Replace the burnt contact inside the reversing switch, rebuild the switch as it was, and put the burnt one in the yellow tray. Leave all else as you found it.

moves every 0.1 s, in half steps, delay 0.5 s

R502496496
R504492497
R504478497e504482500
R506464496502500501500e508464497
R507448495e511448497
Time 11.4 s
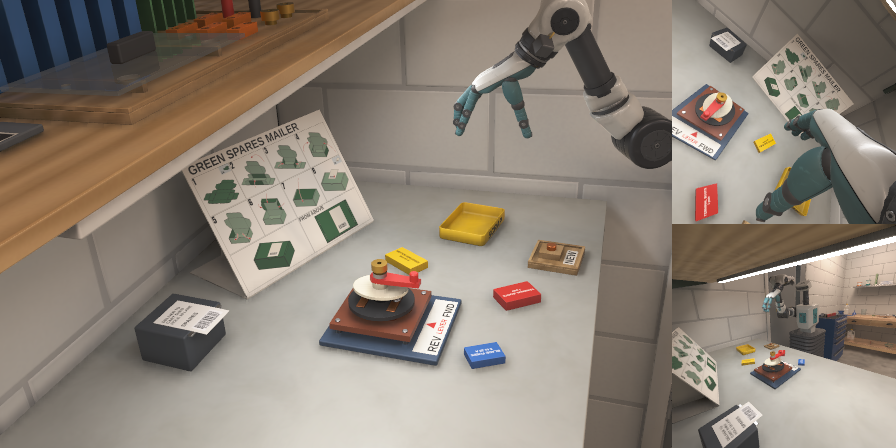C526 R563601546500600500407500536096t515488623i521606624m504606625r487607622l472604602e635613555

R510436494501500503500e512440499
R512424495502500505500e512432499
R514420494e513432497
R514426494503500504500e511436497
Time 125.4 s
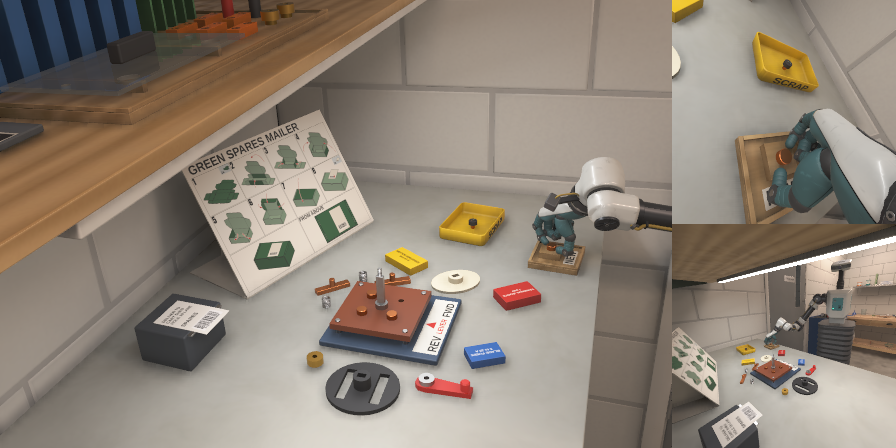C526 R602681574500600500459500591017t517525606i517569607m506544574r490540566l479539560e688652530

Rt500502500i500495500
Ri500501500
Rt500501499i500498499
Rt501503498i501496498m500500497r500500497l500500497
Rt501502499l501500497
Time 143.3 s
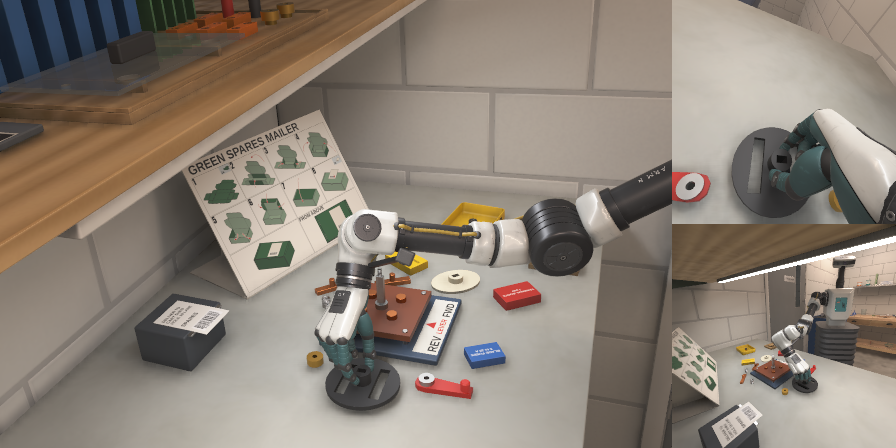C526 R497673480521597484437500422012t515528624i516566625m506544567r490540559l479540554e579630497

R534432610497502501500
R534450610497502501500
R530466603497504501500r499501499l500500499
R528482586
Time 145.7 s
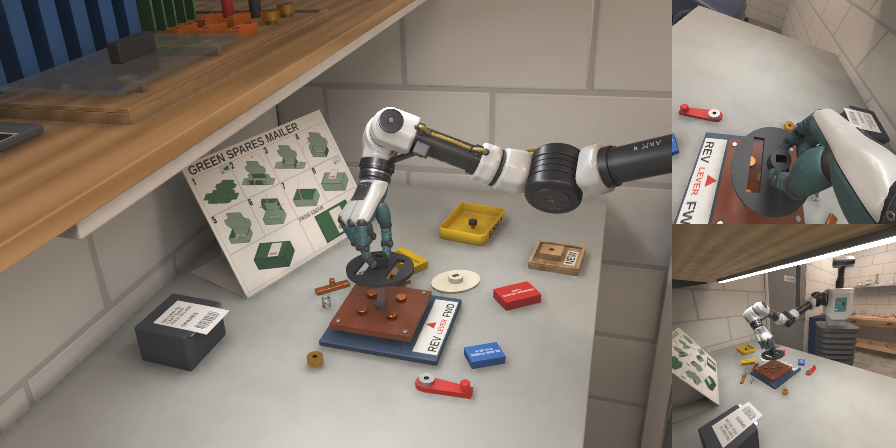C526 R508653526518596479432497427013t516528624i516566626m506545563r490543556l478542551e588620529

hold
R504498497t502522493
R504514497503500499500
R504534497
R504544497504500497500
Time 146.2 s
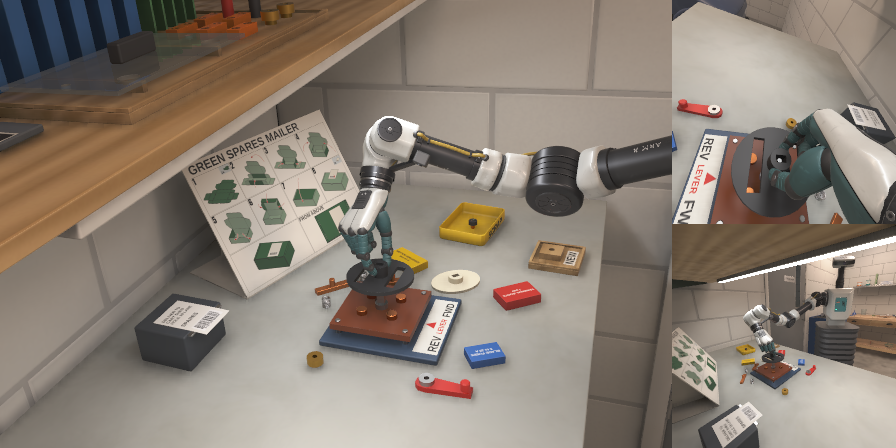C526 R508655526518596480432497427013t516528624i516566626m506545563r490543556l478542551e588621529

R504544497
R503536495504502500500
R505526496
R504510497502500501500
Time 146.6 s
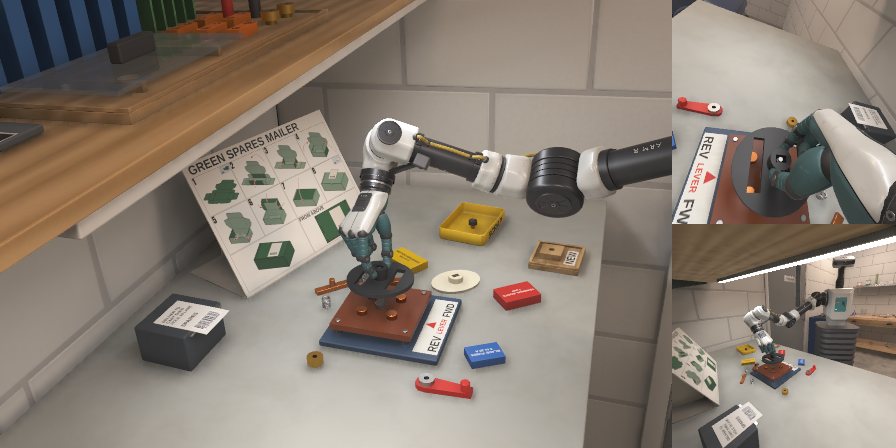C526 R508660526519596481432499427013t516528624i516567626m506545563r490543556l478542551e588622528

R504502497
hold
hold
Rt502517495i502483495
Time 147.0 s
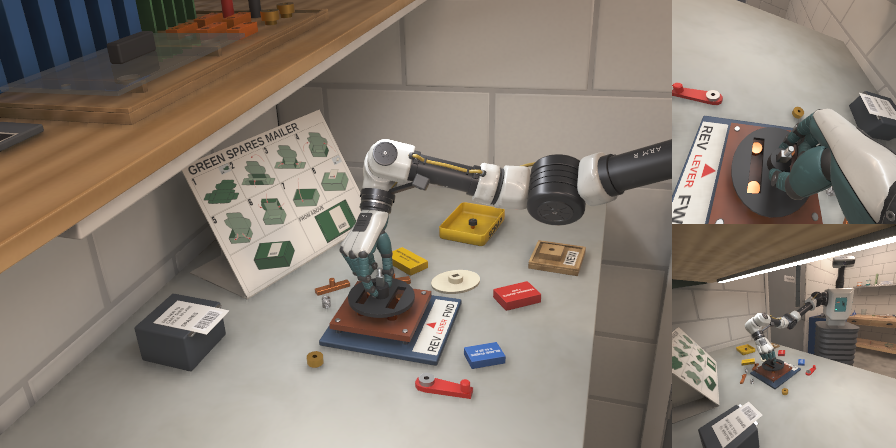C526 R508667526519597483432501427013t516528624i516566626m506545563r490543556l478542551e588624526

Rt500506499i500494499
Rt500499500i500501500
Rt500497500i500503500
Rt500495500i500505500
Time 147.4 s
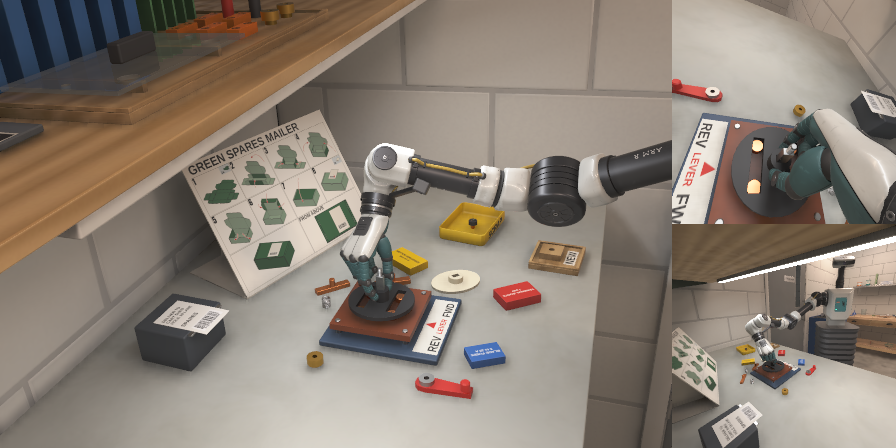C526 R508668526519597483432500427014t515527625i516567626m506545563r490543556l478542551e588624525

Rt500491500i500509500m500499505r500498504l501499504
Rt500493500i500506500m500498507r500499503l500499503
Rt500496500m500499507r500498506l501498506
Rm500500506r500500504l500500503
Rr500500504l500500503
Rm500501503r500500502l500500502
Rr500500502
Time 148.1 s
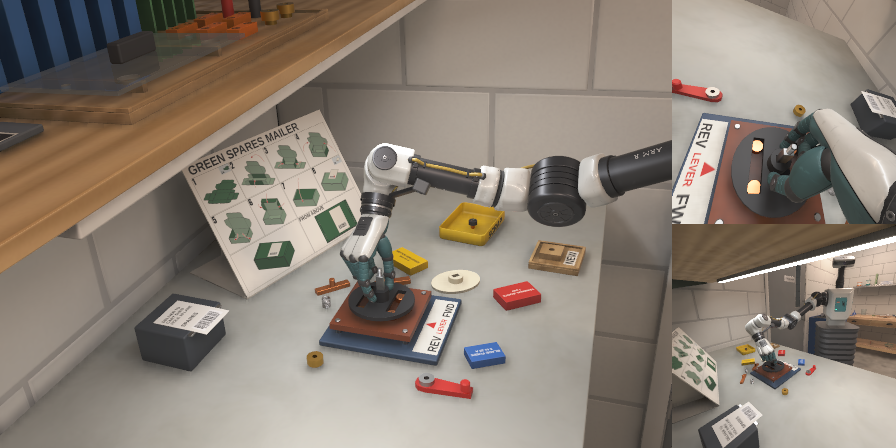C526 R508668526519597483432501427026t515518625i516576626m506543567r490542559l478541553e588624525

R504492497r500500502l501500501
R504474497l501500501
R503456499r500499501
R502448501502502501500l500499501
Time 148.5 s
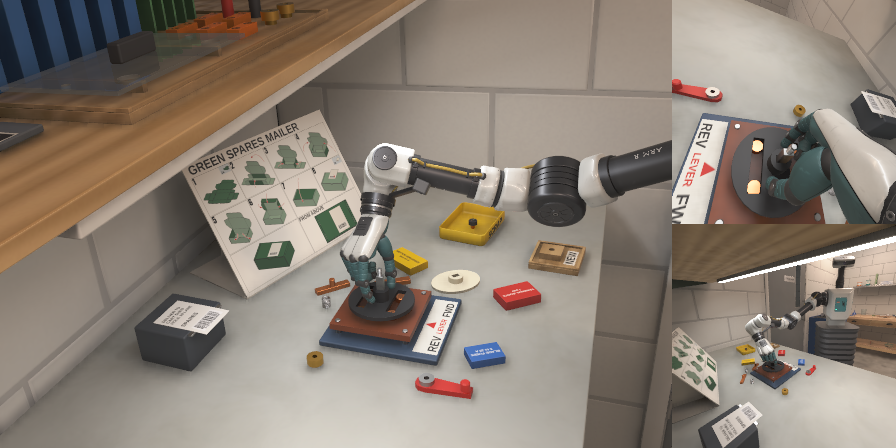C526 R508668526519597483432501427028t515517625i516576626m506544574r490541564l478540558e588624525

R499450506504504505500
R488462523512510511500
R475478544519516519500
R461496563531524527500
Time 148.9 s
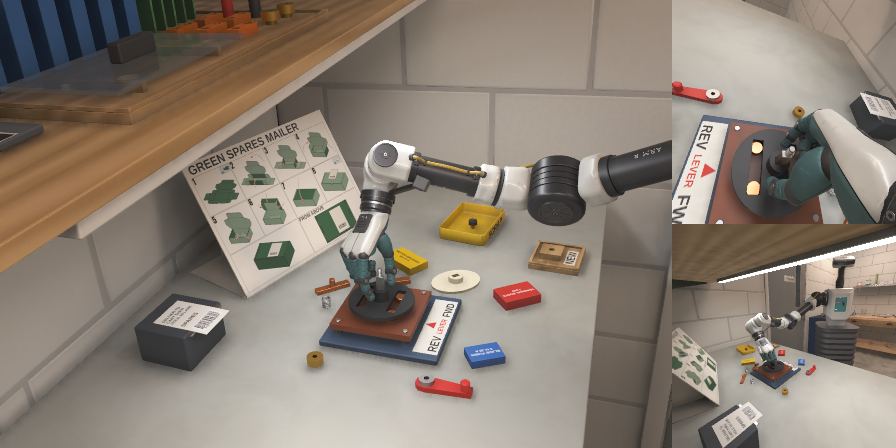C526 R508662526519597483432501427028t515517625i516576626m506544574r490541566l479540559e588623526

R450512575539530534500l501500500
R444528582545534535500
R444540579547534531500
R450546566542528524500
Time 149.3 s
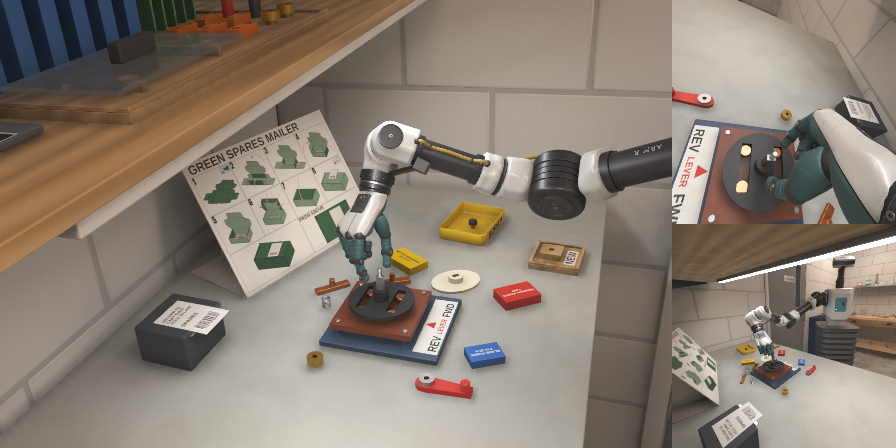C526 R503657533509599492426501433028t515517625i516576626m506544574r490540566l478539560e589622529

R459548553535524520500
R475548536527516514500
R487544520518510509500
R496526507
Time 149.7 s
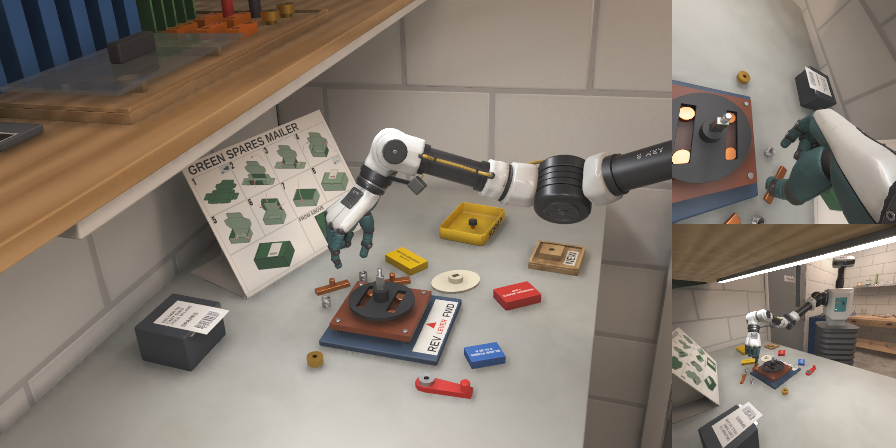C526 R491663551489597522412501452028t515517625i516576626m506544574r490540566l479539560e591626528

hold
hold
hold
R502512496501500498500t500506500i500494500
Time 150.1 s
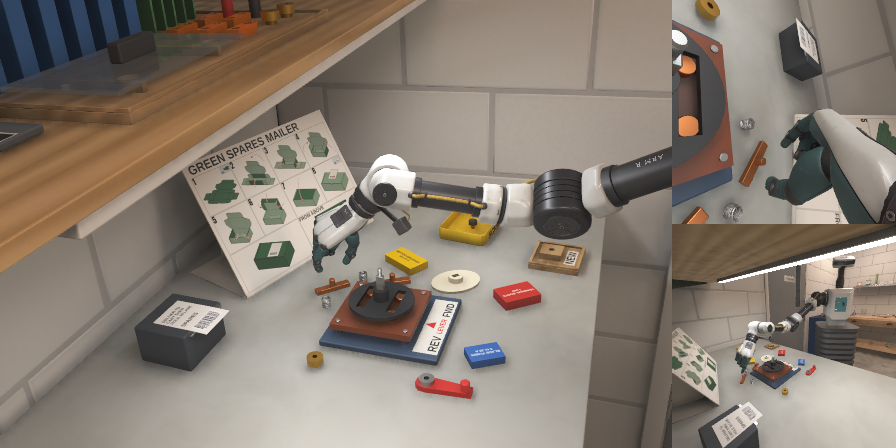C526 R485673559484591538408500462028t515517625i516576626m506544574r490540566l479539560e589629521

R502526496t500511500
R502530496t500505500i500494500
R503522499t499505500i499494500
R504510497t500503499i500495499
